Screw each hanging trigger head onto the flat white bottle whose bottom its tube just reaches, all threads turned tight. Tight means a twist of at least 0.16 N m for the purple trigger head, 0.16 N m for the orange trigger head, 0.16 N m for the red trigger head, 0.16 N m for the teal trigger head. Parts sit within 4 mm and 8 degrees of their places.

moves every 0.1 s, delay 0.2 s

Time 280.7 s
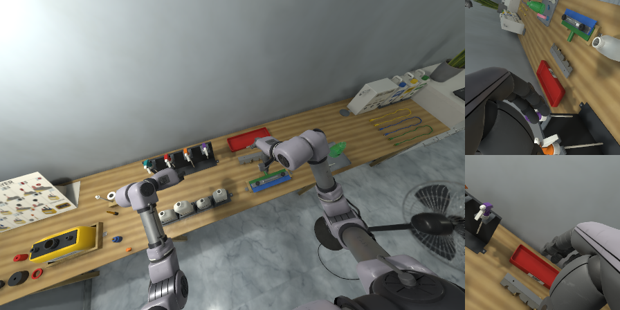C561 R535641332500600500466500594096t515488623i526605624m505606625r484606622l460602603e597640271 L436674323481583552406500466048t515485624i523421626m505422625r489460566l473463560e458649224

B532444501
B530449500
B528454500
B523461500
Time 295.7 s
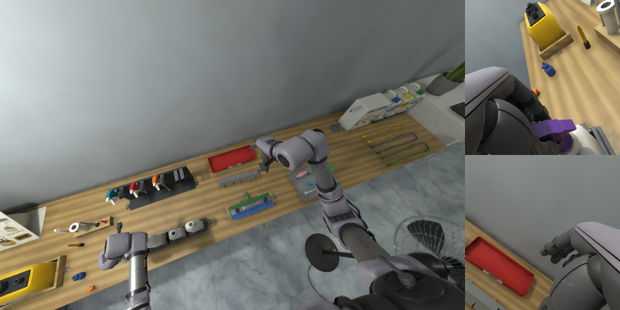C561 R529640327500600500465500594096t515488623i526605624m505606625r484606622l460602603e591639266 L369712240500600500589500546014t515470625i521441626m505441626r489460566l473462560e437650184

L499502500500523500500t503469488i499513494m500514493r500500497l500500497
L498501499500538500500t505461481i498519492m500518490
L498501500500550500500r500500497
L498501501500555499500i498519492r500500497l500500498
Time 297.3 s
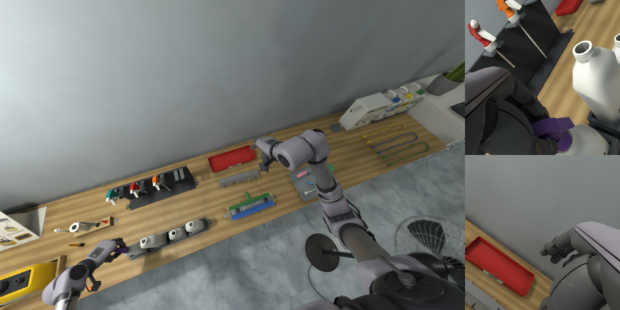C561 R529640327500600500465500594096t515488623i526605624m505606625r484606622l460602603e591639266 L368713242499600499461499408010t515467624i521442625m505443625r488458556l472461551e404630166

L504500501500548499500
L504500501500533499500
L503500500499517499500
L501500500
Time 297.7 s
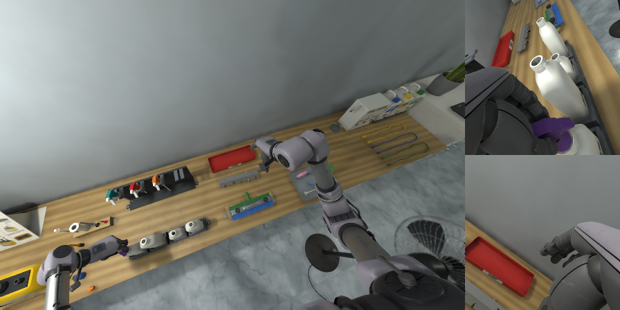C561 R529640327500600500465500594096t515488623i526605624m505606625r484606622l460602603e591639266 L370713243500600500413500450010t515467624i521442625m505443625r488458556l472461551e403632186

hold
hold
Lt502480493i499510496m500509496
L500499500t501500500i500501500m500501500
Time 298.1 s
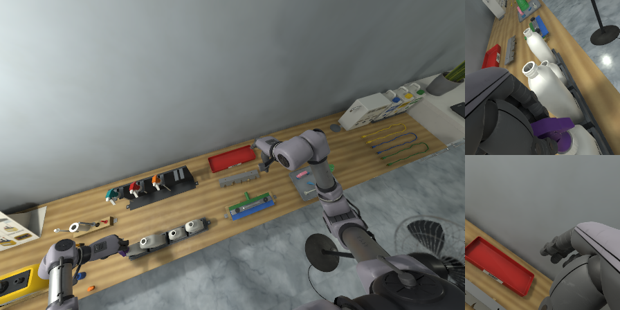C561 R529640327500600500465500594096t515488623i526605624m505606625r484606622l460602603e591639266 L370713243501600499411500454010t515467624i521442625m505443625r488458556l472461551e403632188

L500498499t500501500i500499500m500499500
L500497499
L501492498t500500499i500499499m500499499
L501486498i500499500m500499500
L501478496500494501500t500504500i500495500m500495500
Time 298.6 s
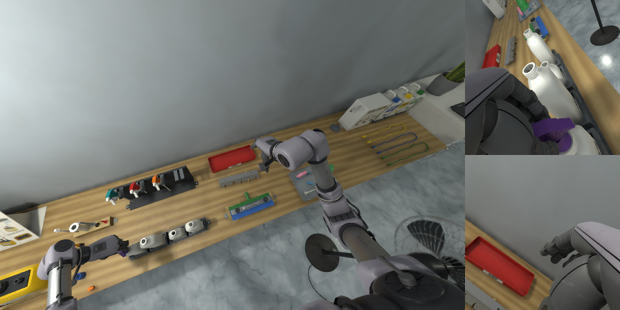C561 R529640327500600500465500594096t515488623i526605624m505606625r484606622l460602603e591639266 L370711242501600499411500454015t515470624i522440625m505441625r488458556l472461551e402632186

L501474496500485501500t500507500i501491500m500491500r500501505l500501504
L502479496500471500500m500491500r500502506l501502505
L502488499500460499500t500503500r500502507l501502505
L502496501501452500500r500501505l500501505
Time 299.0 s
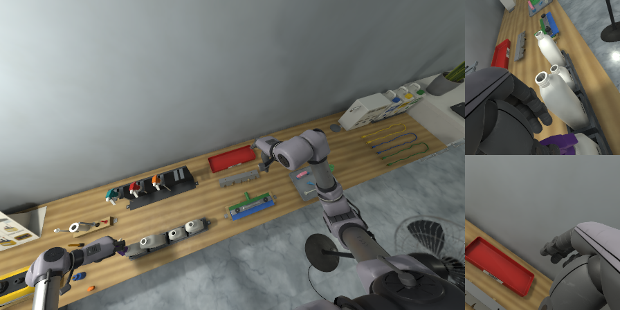C561 R529640327500600500465500594096t515488623i526605624m505606625r484606622l460602603e591639266 L370702241499600499423498437028t515476624i522432625m505433625r488459560l473462554e399627171

L501500502501448500500
L500501502501449500500r500500502
L499500503501453500500
L499499503501453501500r500500501
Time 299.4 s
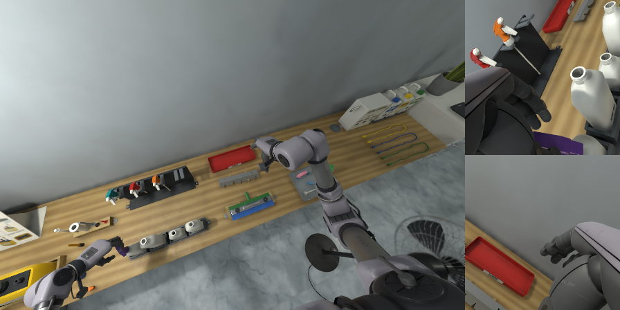C561 R529640327500600500465500594096t515488623i526605624m505606625r484606622l460602603e591638266 L371701241500600498480498402031t515476624i523430625m505431625r489460565l473463559e401621154

L499500502501453501500
L499501502501452502500
L498501502500447502500
L497500502500443502500
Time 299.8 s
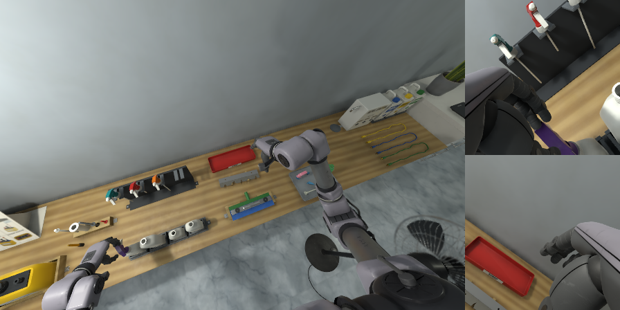C561 R529640327500600500465500594096t515488623i526605624m505606625r484606622l460602603e591639266 L370701242501600499545498411031t515476624i523430625m505431625r489460566l473463559e414630150

L496500501500441501500
L496500500500441501500
L497501500499440501500
L498501500498442501500
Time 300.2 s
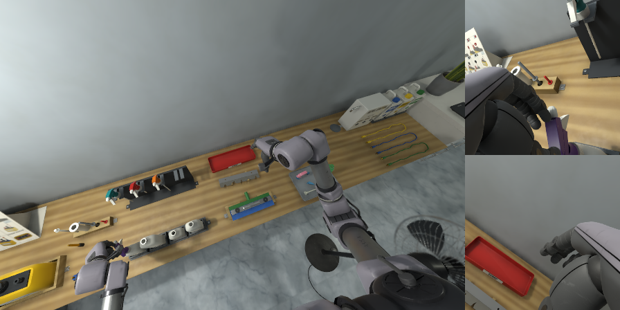C561 R529640327500600500465500594096t515488623i526605624m505606625r484606622l460602603e591639266 L369701242501600500595499470031t515476624i523430625m505431625r489460566l473463559e430644162

L499500499498449501500
L499500499498460501500
L500500499499478501500
hold
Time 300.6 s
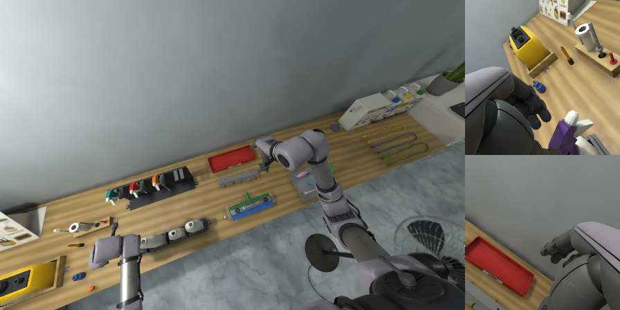C561 R529640327500600500465500594096t515488623i526605624m505606625r484606622l460602603e591639266 L368701242500600500592500539031t515476624i523430625m505431625r489460566l473463559e435649182

L500500499499499500500
L500500500
hold
L500506500500497500500t500498500i500502500m500502500
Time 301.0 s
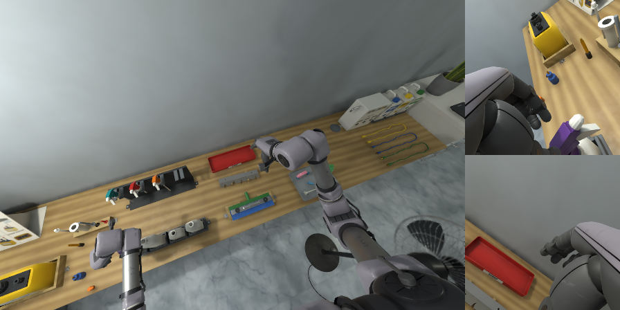C561 R529640327500600500465500594096t515488623i526605624m505606625r484606622l460602603e591639266 L368701242500600500589500546031t515476624i523430625m505431625r489460566l473463559e435650184

L499518500500489500500t500496500i500504500m500505500
L499526501500486500500
L500524501500490500500t500497500i500504500m500505500
L500517500t500497500i500504500m500505500
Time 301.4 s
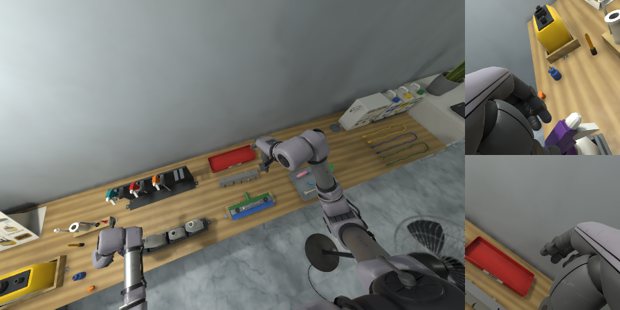C561 R529640327500600500465500594096t515488623i526605624m505606625r484606622l460602603e591639266 L368707242500600500583500556024t515473624i522434625m505434625r489460566l473463559e435650189

L500510499i500504500m500505500
L500505500t500497500i500504500m500505500
L500502500t500497500i500504500m500505500
L500502500t500501500i500504500m500505500
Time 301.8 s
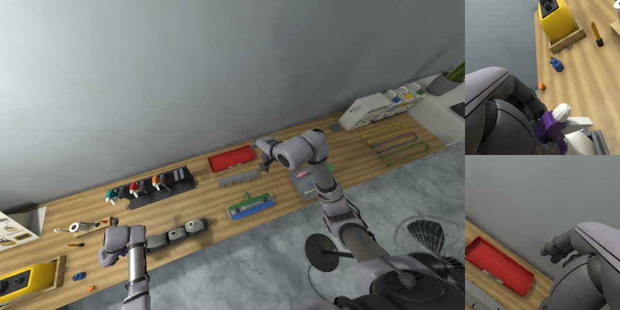C561 R529640327500600500465500594096t515488623i526605624m505606625r484606622l460602603e591639266 L368712242500600500581500559017t515471624i522438625m505440625r489460566l473463559e436650191

Li500504500m500499500
L500503500500504500500i500504500
L501502501500515500500i500505500
L501501500500528500500t501488497i500504498m500507497r500500499
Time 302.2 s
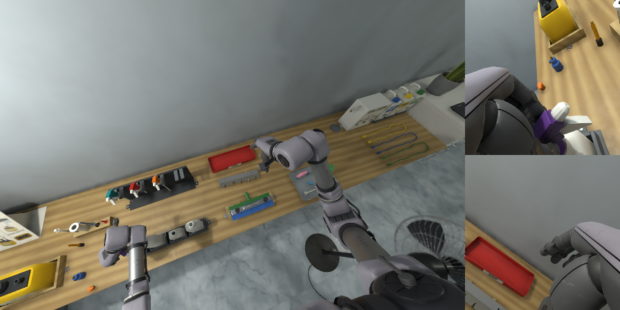C561 R529640327500600500465500594096t515488623i526605624m505606625r484606622l460602603e591639266 L368713242500600500582500557015t515472624i521442625m505441625r489460566l473463559e436650191

L502500500500543500500t502473491i499511495m500514494r500500497l500499498
L503501501501553500500t504461482i499517491m500519490l500500497
L503500501501558500500i498519491m500517491r500500497
L504500500501559499500t503464483r500500497l500500498
